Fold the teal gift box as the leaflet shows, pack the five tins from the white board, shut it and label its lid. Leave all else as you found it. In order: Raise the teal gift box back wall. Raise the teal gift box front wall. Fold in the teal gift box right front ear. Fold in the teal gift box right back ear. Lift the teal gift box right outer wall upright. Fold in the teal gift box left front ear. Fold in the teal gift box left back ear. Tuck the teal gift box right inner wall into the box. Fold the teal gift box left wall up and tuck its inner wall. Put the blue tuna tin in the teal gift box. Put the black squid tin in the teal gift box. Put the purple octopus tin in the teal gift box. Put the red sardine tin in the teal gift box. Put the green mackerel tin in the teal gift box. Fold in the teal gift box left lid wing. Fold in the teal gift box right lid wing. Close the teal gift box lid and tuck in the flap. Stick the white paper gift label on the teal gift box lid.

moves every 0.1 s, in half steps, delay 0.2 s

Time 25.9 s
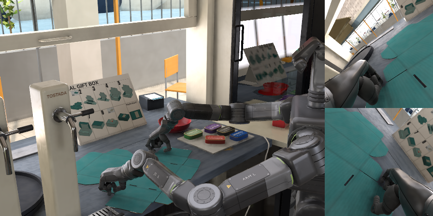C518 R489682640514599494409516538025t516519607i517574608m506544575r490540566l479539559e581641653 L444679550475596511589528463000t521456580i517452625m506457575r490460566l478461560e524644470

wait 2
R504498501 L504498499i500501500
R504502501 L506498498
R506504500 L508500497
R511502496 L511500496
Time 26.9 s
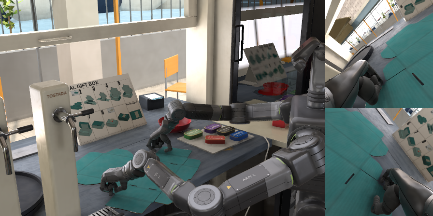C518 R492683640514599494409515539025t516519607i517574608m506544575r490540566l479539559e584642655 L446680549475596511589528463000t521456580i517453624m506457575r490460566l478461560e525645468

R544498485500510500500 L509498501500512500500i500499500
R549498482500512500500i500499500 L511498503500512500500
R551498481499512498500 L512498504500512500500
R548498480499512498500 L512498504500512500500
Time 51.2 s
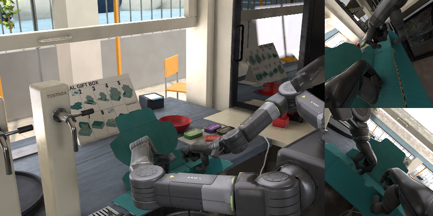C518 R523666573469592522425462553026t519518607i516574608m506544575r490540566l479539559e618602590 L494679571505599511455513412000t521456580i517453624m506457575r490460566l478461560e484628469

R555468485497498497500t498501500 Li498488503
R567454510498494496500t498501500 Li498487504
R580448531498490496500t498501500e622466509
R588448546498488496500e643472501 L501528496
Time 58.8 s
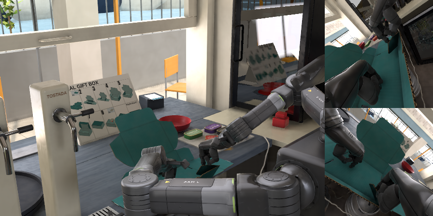C518 R534666579485598509432483571000t521544580i517550625m506543574r490540566l477539560e627597591 L501679564506598519468520408000t521456580i517452624m506457575r490460566l478461560e480627457

R551502547501502517500
R525504564492500517500i500499500 Li500501499
R494506587478498524500i500499500e555528502 L500530492
R473506603470498527500e534522501 Li500500499
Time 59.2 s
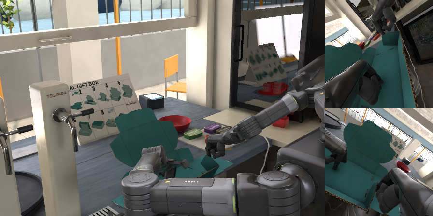C518 R542666590471595508435475572000t521544580i517547624m506543574r490540566l477539560e644603593 L501679564506598519468520407000t521456580i518453624m506457575r490460566l478461560e480627457

R469508602468498525500i500501500 Li500501499
R467506603467498527500i500501500 Li500501499
R469508599468498525500
R471506582475500521500
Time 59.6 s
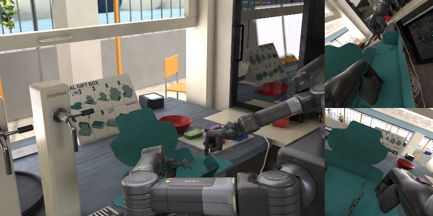C518 R537667608456589490438479576000t521544580i517546624m506543574r490540566l477539560e648606594 L501679564506598519468520407000t521456580i517454624m506457575r490460566l478461560e480626457

R471508555482500516500i500502501e436462495
R475506548489502515500e423448489
R478508548493502510500e417458486
R474518546496500504500e425492490
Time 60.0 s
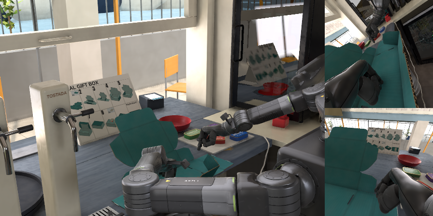C518 R531670622445580475440484578000t521544580i518546624m506543574r490540566l477539560e637600593 L501679564506598519468519407000t521456580i518454624m506457575r490460566l478461560e480627457

R469532534
R475526521
hold
hold
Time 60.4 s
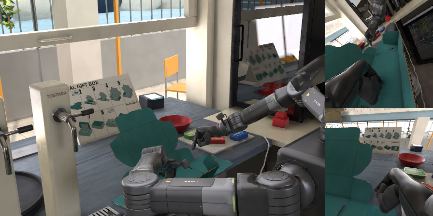C518 R526674630443577472440484578000t521544580i518547624m506543574r490540566l477539560e623600591 L501679564506598519468520407000t521456580i518454624m506457575r490460566l478461560e480627457

hold
hold
Li500499500
R496500496
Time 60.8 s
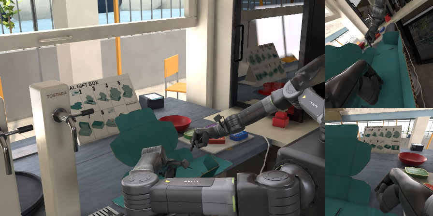C518 R526674631443577473441484579000t521544580i518547624m506543574r490540566l477539560e624600591 L501679564506598519468520407000t521456580i518454624m506457575r490460566l478461560e480627457

R484502488
R472502477
R472494469
R483488465503502500500
R501478463506502497500
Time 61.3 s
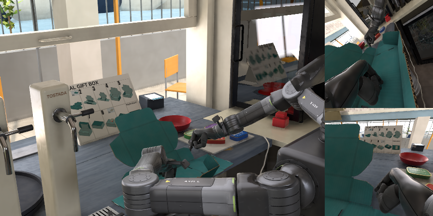C518 R522675628443577473441484579000t521544580i518547624m506543574r490540566l477539560e622602591 L501679564506598519468520407000t521456580i518454624m506457575r490460566l478461560e480627457

R517474461510502495500i499500500 Li499499501
R519470455514502491500e564520510
R517472453518502489500e548516507 Li499498501
R504472449522502485500e518496501 Li499497501
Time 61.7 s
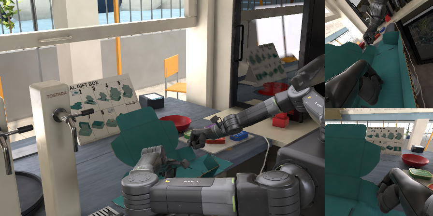C518 R523671622444580477441482579000t521544580i517548625m506543574r490540566l477539560e634606594 L501679564506598519468520407000t521456580i517453624m506457575r490460566l478461560e480627457

R492474449526504483500e497484497
R478476450529504480500e470474494
R470480453530502479500e453474492
R459484459529502480500e437476488
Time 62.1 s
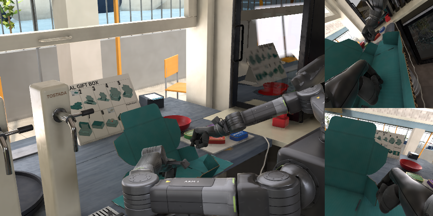C518 R524666613452587492441475577000t521544580i517549625m506543574r490540566l477539560e635604593 L501679564506598519468519407000t521456580i517452624m506457575r490460566l478461560e480627457

R455490466529502483500i500499500e427480485
R449496472529502486500
R450502478529502486500
R448512482528502488500
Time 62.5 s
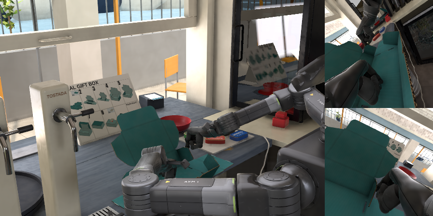C518 R517664606463592511439467572000t521544580i517548625m506543574r490540566l477539560e622600591 L501679564506598519468520407000t521456580i517452625m506457575r490460566l478461560e480627457

R449516488527502492500i500499500
R453524492521500498500
R465526497514500502500
R487514499503500503500i500501500
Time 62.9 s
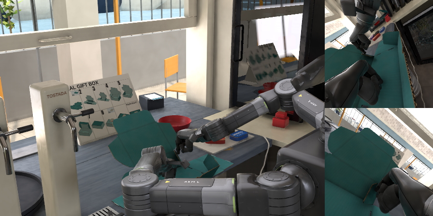C518 R507666604470591528437459566000t521544580i517547624m506543574r490540566l477539560e608603586 L501679564506598519468520407000t521456580i517452625m506457575r490460566l478461560e480627457

R511494502496500502500e513490504
R537478507486500501500e543472512
R553474513476500502500e566474520 Li500499500
R558478523468498508500e583486525
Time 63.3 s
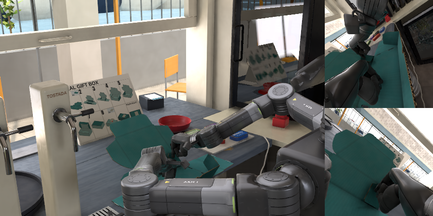C518 R506667603469590530437457565000t521544580i518545624m506543574r490540566l477539560e610602587 L501679564506598519468520407000t521456580i517452625m506457575r490460566l478461560e480627457

R557486536465496514500e589498525
R553498549462496517500i500502501 Li499498501
R552506550467494518500 Li499496501
R551504528485484513500 Li499497501
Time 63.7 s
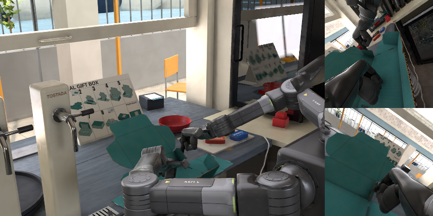C518 R517664608463592510439467572000t521544580i518545624m506543574r490540566l477539560e626601592 L501679564506598519468520407000t521456580i517451624m506457575r490460566l478461560e480627457

R554498501505474510500i499502501 Li499498501
R553494481516466506500 Li499497501
R556494478517466505500 Li500499500
R554494479519466504500i500501500 Li499500500
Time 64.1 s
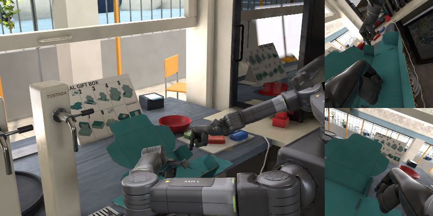C518 R527664612455589498433467566000t521544580i517547624m506543574r490540566l477539560e641605594 L501679564506598519468520407000t521456580i517452625m506457575r490460566l478461560e480627457

R556494481519466504500 Li499499501
R556496481517466505500
R554494482517466505500i500502501
R553496481517466505500i500502501
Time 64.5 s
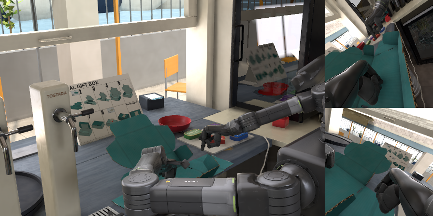C518 R538663608452588499421458544000t521544580i518545624m506543574r490540566l477539560e655605592 L501679564506598519468520407000t521456580i517453624m506457575r490460566l478461560e480627457

R553494481517466505500
R554496479517466505500
R553494481517466505500e546492483
R553494481517466505500e543496483 Li499498501
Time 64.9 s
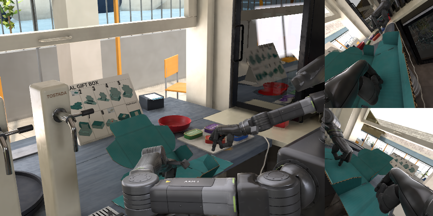C518 R549662604449586498415451520000t521544580i518547624m506543574r490540566l477539560e666604590 L501679564506598519468520407000t521456580i517453624m506457575r490460566l478461560e480627457

R549496482516468504500e539502484
R529496489510480501500
hold
R499500499500498500500 Li500499500
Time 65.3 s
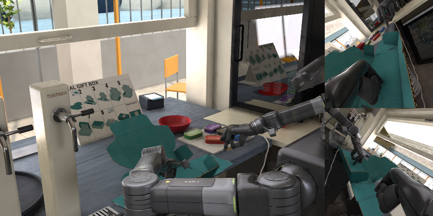C518 R559661600447585497416447495000t521544580i518547624m506543574r490540566l477539560e674604587 L501679564506598519468520407000t521456580i517452625m506457575r490460566l478461560e480627457

hold
Li500501500
Li499500500
R497498500t500501503i499504501m500500501 Li500501500
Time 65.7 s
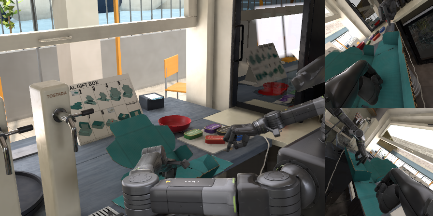C518 R560661600447584496416446493000t521544580i518547624m506543574r490540566l477539560e674604586 L501679564506598519468520407000t521456580i517452624m506457575r490460566l478461560e480627457

Rt499498520i498520504m500501513r500499506l501499501
Rt496479540i500535505m498516536r499503528l501497516
Rt495455540i502549500m498547547r498531552l499513540 Li500499500
Rt496450524i504543496m498559536r498559548l494547546
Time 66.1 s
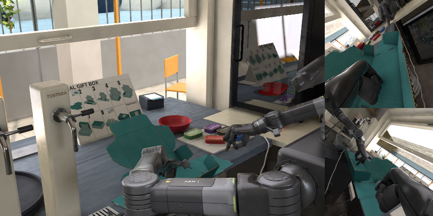C518 R560661600447585496416447493000t520542600i516562628m506544590r490538575l478537564e674604586 L501679564506598519468520407000t521456580i517452624m506457575r490460566l478461560e480627457

Rt498462505i504528495m500547515r499558527l494567525
Rm500523501l496549504 Li499497501
Rt499493498m500508499r500517498l499525493
Rm500503500l500509496
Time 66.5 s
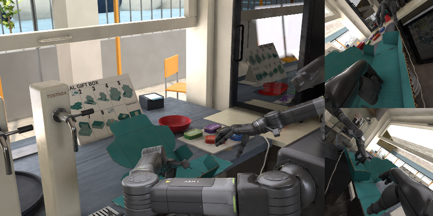C518 R560661600447585496416447493096t516491624i521604625m504603625r488598623l472596606e674604586 L501679564506598519468519407000t521456580i517453624m506457575r490460566l478461560e480627457

hold
R499504501500498500500t500506501i500497501m500496500r500498499l500499500
R509522505499490507500t500512501i500492501m500490500r500492500l500495503
R519544509498480514500t500515501i500488501m500488500r500488500l500491504e513568504
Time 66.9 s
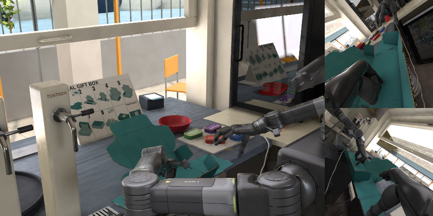C518 R560661600447584496416446493096t515489623i521605624m504606625r488605622l472603603e674604586 L501679564506598519468519407000t521456580i517452624m506457575r490460566l478461560e480627457

R523554510496480516500t500512500i500491500m500488500r500488500l500490504e510574504
R519552509498484511500t500505500i500495498m500495500r500490500l500492503
R507544504t500503500i500495499m500495500r500495500
R497538500500496503500i500496500m500496500r500497500 Li499497501
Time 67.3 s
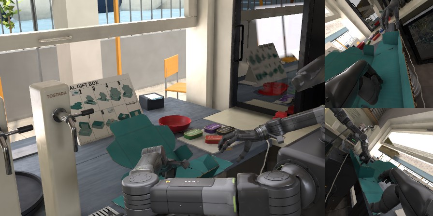C518 R564670602440579488422439484072t515505624i521592626m504592625r488591622l472591608e675615587 L501679564506598519468519407000t521456580i517453624m506457575r490460566l478461560e480627457

R496536499t500504500i500499500m500499500
R494534503t500509500i500498500m500499500
R488522508t499500500i500499500m500499500
R476508511t500497500
